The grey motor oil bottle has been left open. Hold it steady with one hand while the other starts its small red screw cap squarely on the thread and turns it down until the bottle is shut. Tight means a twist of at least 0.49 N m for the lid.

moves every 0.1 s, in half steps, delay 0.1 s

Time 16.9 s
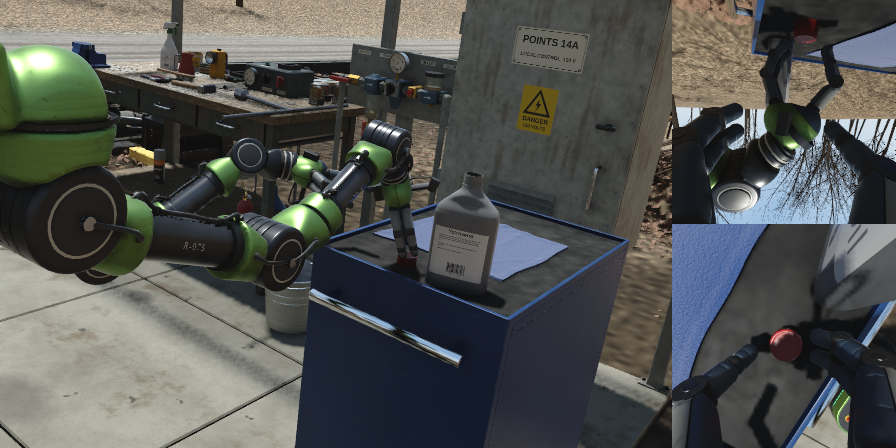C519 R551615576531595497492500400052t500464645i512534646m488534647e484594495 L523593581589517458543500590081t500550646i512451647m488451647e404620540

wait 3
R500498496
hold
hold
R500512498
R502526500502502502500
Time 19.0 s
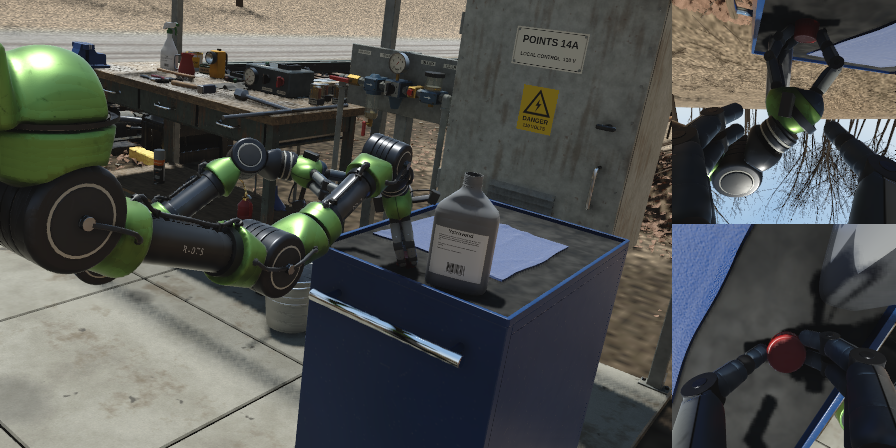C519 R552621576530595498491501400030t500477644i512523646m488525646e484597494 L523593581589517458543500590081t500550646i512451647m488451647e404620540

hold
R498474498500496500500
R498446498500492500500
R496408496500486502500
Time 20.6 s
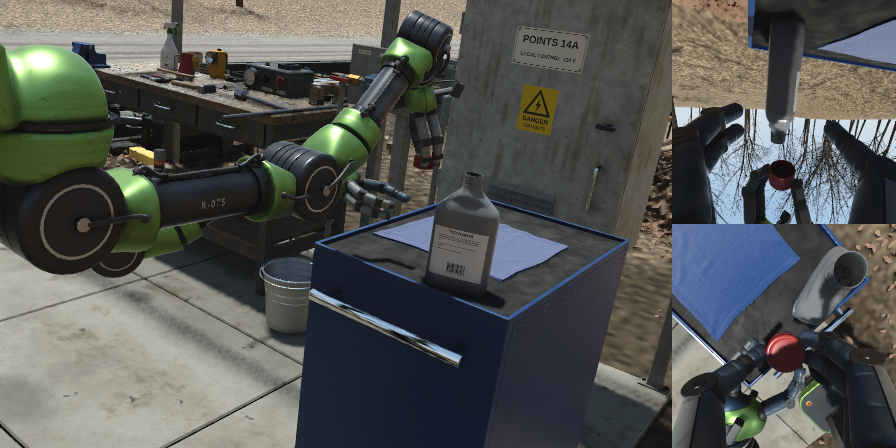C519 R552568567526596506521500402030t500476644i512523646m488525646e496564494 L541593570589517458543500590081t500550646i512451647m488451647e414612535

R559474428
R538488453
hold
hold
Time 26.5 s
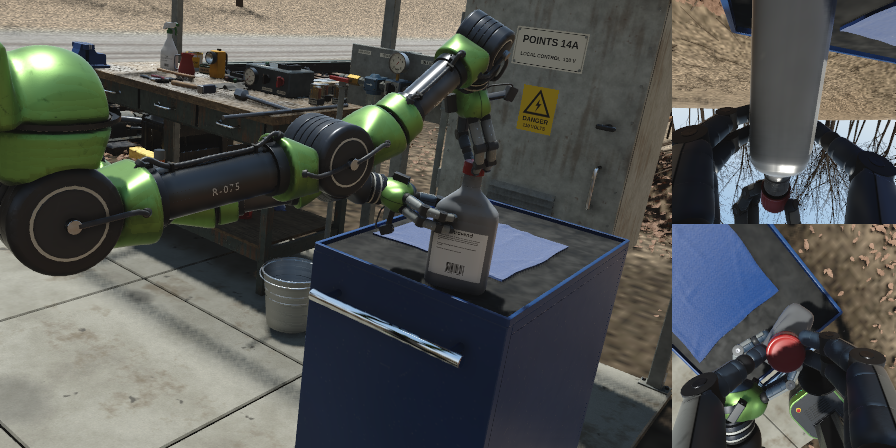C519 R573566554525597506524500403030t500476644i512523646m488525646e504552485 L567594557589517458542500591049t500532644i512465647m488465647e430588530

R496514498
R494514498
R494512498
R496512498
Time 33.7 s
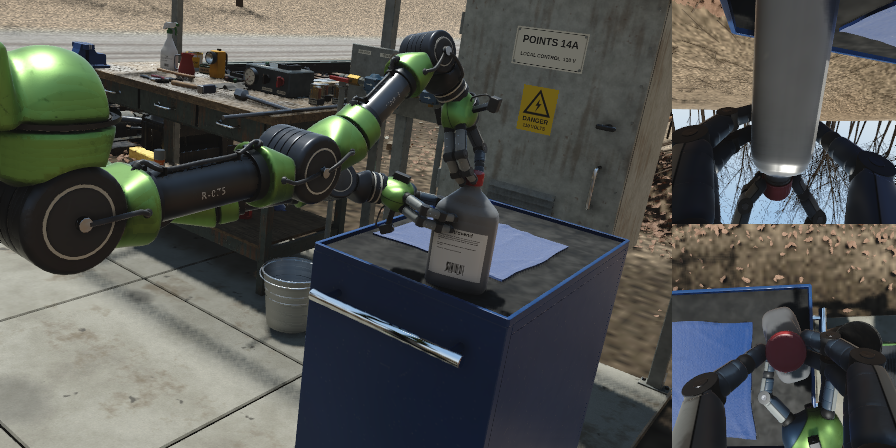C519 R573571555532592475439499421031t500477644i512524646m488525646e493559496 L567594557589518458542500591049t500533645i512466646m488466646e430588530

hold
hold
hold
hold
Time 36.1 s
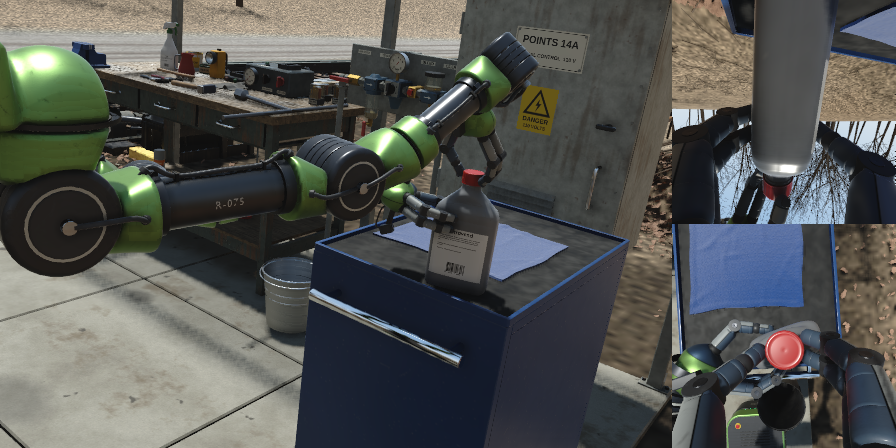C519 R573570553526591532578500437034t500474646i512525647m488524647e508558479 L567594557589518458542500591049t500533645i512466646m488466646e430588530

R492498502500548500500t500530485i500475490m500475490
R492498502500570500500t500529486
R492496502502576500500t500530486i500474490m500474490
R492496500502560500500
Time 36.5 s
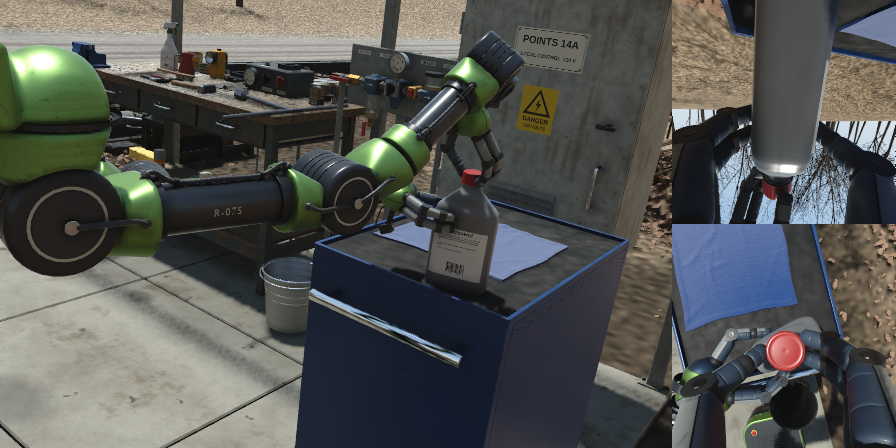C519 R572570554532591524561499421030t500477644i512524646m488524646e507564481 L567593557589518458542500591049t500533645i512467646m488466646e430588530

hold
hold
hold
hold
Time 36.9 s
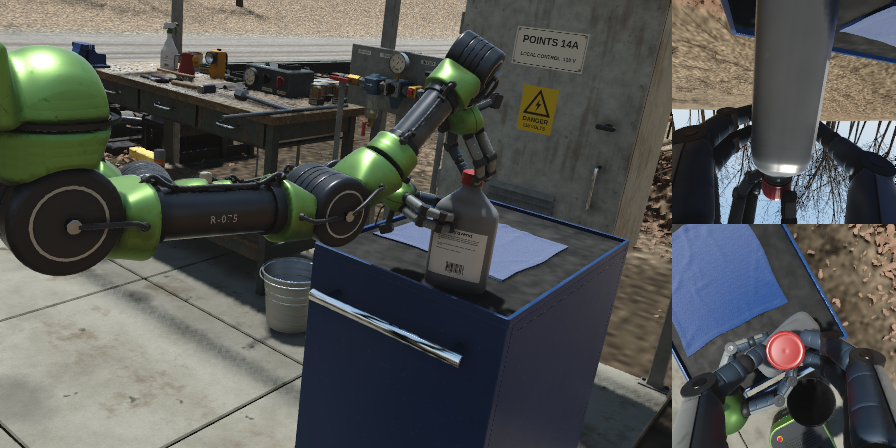C519 R572570554537591518544500410030t500477644i512524646m488524646e505570483 L567593557589518458542500591049t500533645i512467646m488466646e430588530

hold
R494496500500514500500
R494496500500528500500
R494496502500540500500
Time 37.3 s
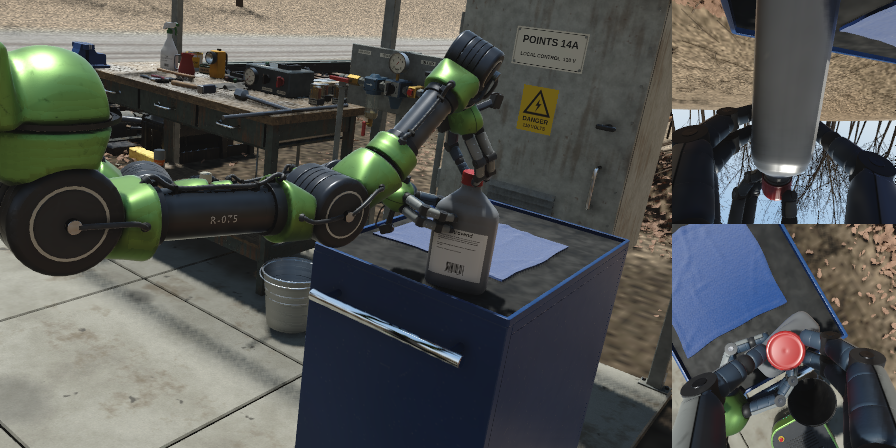C519 R572570554537591517541500409030t500477644i512524646m488524646e504570484 L567593557589518458542500591049t500533645i512467646m488466646e430588530

R494496502502546500500
R494496502502548500500
R494496502502550498500
R494496502500550498500
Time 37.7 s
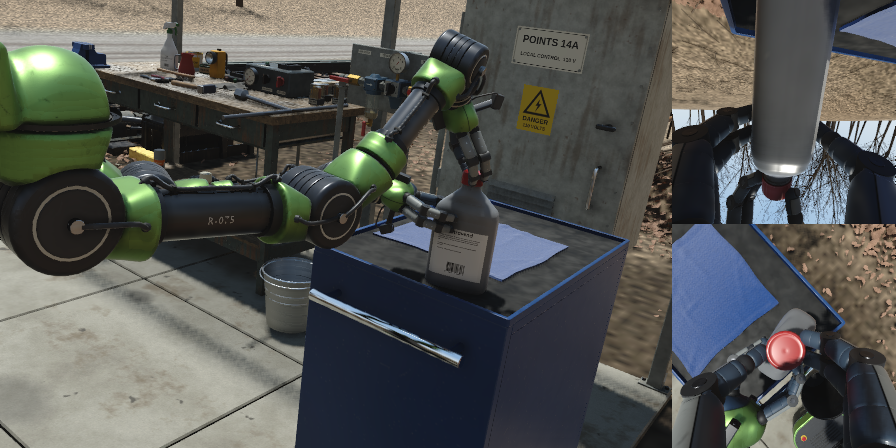C519 R572570554540591508519500402030t500477644i512524646m488524646e502571486 L567593557589518458542500591049t500533645i512467646m488466646e430588530

R496496502500548498500
R496496504500548500500
R496496502502548500500
R496496502502550500500 Li500520495m500521494
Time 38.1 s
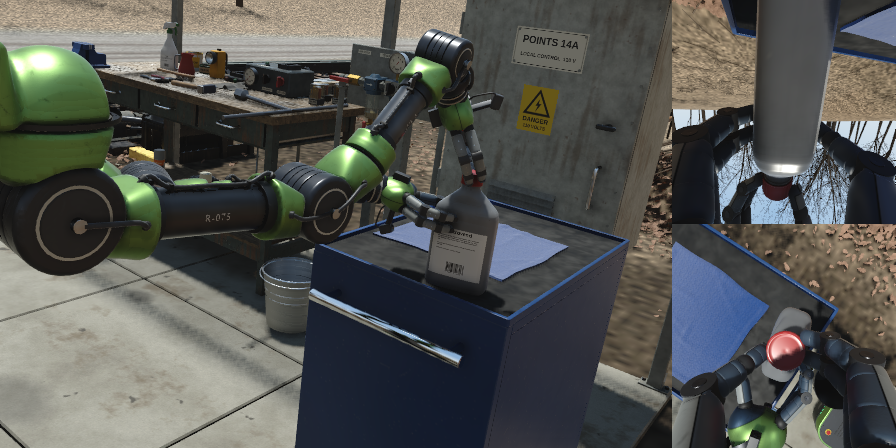C519 R572570554541591497494500400030t500477644i512524646m488524646e499571489 L567594557589518458543500590049t500534645i512467646m488467646e430588530

R496496502502548498500
R496496502502542498500
R496496502500532498500 Lt500473492m500520495
R496496500502526498500t500529487i500473489
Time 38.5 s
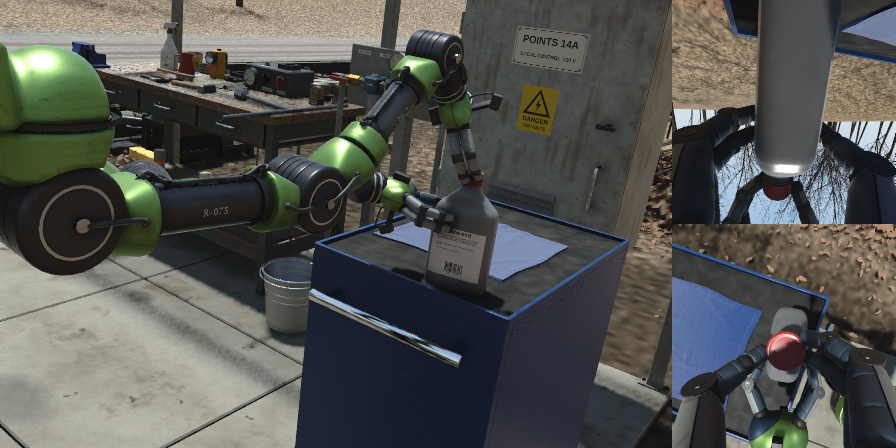C519 R573571555539591488471500404030t500477644i512524646m488525646e497569492 L567594557589518457543500590049t500535646i512468645m488468645e430588530

R496496500502522498500
R496498498500498500500 L494496498500500500500
hold
R496498498500490500500 L494496498
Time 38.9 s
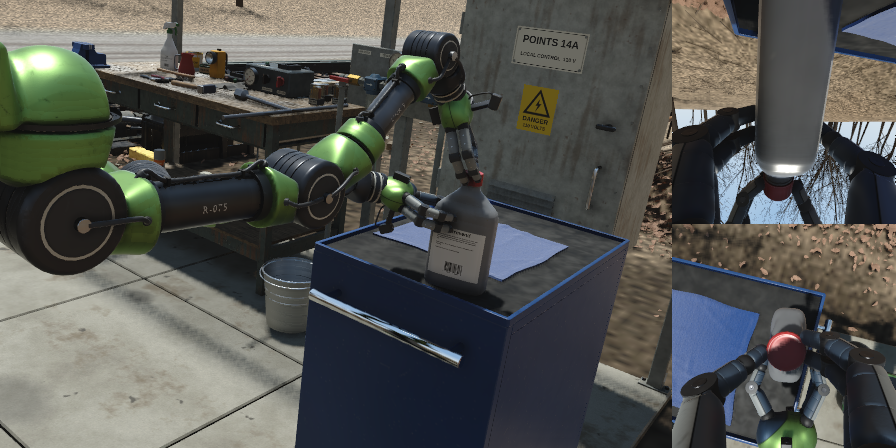C519 R572571555538591486466499406030t500477644i512524646m488525646e496567493 L567593557588518457544500590049t500535646i512468645m488468645e430588530

hold
hold
R496498498502492500500t500520492i500481493m500480493 Lt500480495i500514498m500514498
R496498498502484500500t500506499i500494499m500494499 Lt500494499i500504500m500504500
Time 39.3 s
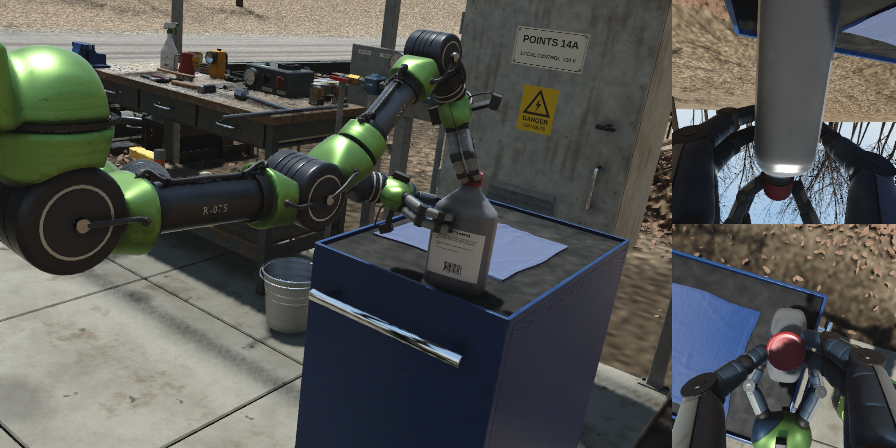C519 R572571555538591487469499405030t500477644i512524646m488525646e496568493 L567593557588518457544500590049t500535646i512468645m488468645e430587531

R496498498502484500500t500499500i500501500m500501500 Lt500501500i500499500m500499500
Rt500498500i500502500m500502500 Lt500502500i500498500m500498500
R496498500500496498500t500497500i500503500m500503500 Lt500503500i500497500m500497500
R496494500t500496500i500504500m500504500 L490498500t500504500i500496500m500497500
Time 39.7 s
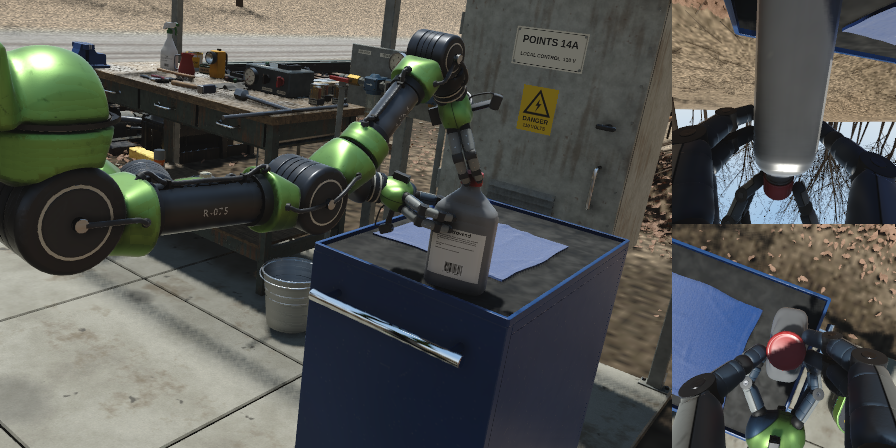C519 R572570554539591490477500403036t500474644i512526647m488527646e497569492 L567593557588518457544500590055t500537646i512465646m488465646e430587530

R494474498t500487501i500513500m500512500 L470498509t500513499i500486500m500487500
R490448494t500489501i500511500m500510500 L447500520t500512500m500486501
R479420483i500508500 L415498533m500489501
R467406473t500496500 L396498542i500496500
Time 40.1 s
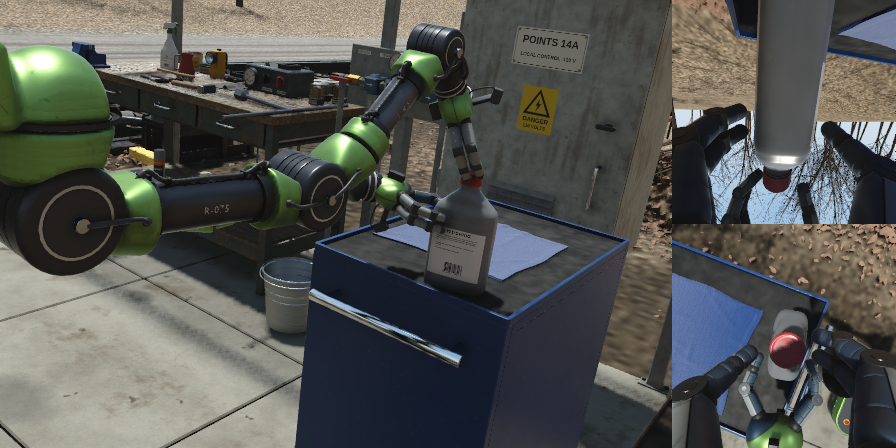C519 R572567554540591490477500403056t500463645i512537647m488537646e497567492 L563594558589519457543500590078t500548646i512454646m488453647e428592531

R457414464m500501500 L394498542t500501500m500499500
R454436460 L407498536
R465462469 L437498524
R479482481t500500501
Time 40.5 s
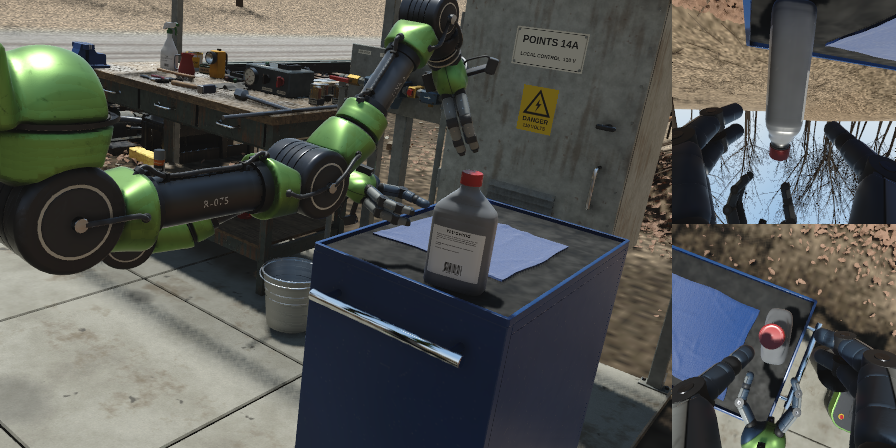C519 R566554549540591490477500403060t500461645i512538647m488538646e497563492 L548593565589519458543500590082t500550646i512451646m488451647e419607533

hold
R494496496
hold
hold
hold
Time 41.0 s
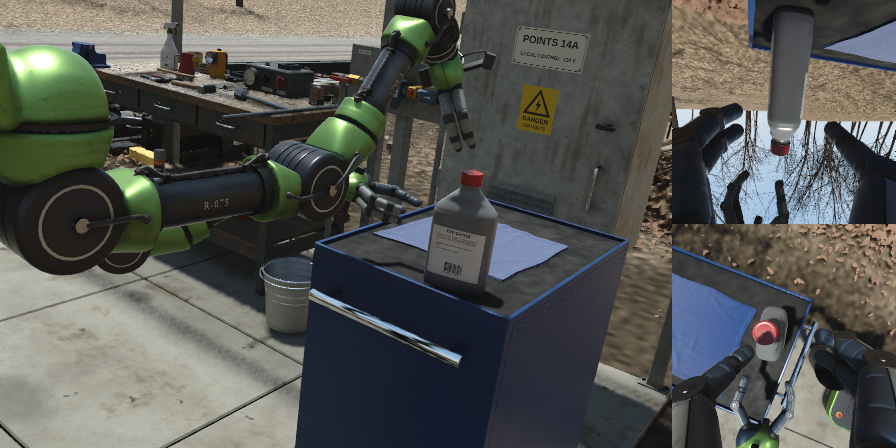C519 R565553548540591490477500403060t500461646i512538647m488538646e497564492 L546594566589518457543500590082t500550646i512451646m488451647e417610534

hold
R498498500
R498500502 L498496500
hold
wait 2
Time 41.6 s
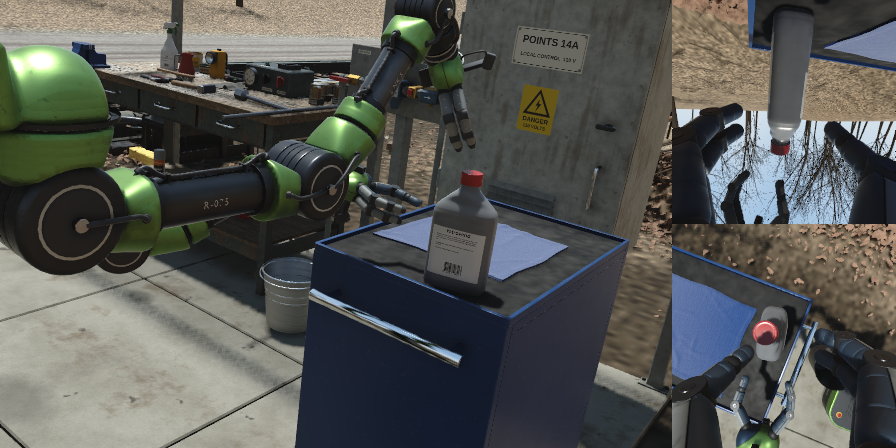C519 R565553548540591490477500403060t500461646i512538647m488538646e497564493 L546593566589518457544500590082t500550646i512451646m488451647e417610534

hold
hold
hold
hold
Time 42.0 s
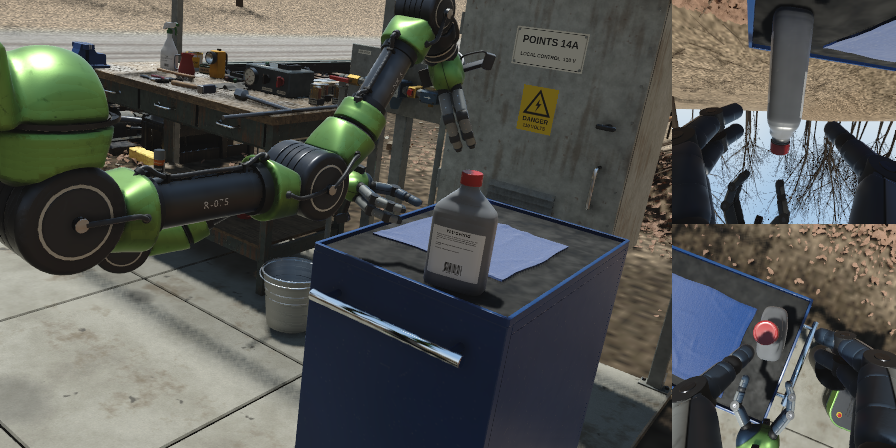C519 R565553548540591490477500403060t500461646i512538647m488538646e497564493 L546593566589518457543500590082t500550646i512451646m488451647e417610534

hold
hold
hold
hold
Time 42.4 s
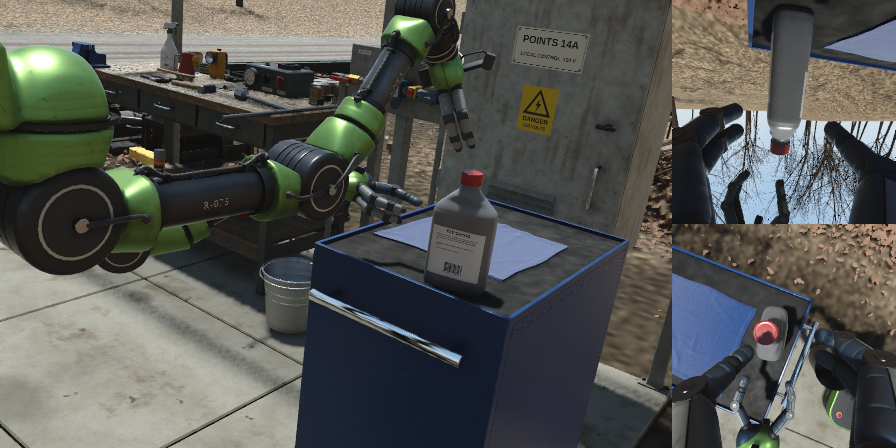C519 R565553548540591490477500403060t500461646i512538647m488538646e497564493 L546593566589518457543500590082t500550646i512451646m488451647e417610534

done
